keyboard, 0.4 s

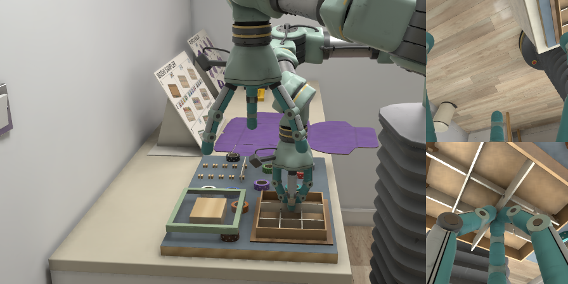R 156 512 1080, -1 100 1, 14 -1 99, 0, tips 0 -9 146, 5 4 146, -6 4 146. L 55 269 814, 0 100 0, 4 0 100, 142, tips 0 82 147, 71 -41 147, -71 -41 147. Base. Camera 578, -1 32 95, 100 4 0

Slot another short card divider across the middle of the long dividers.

R> f11
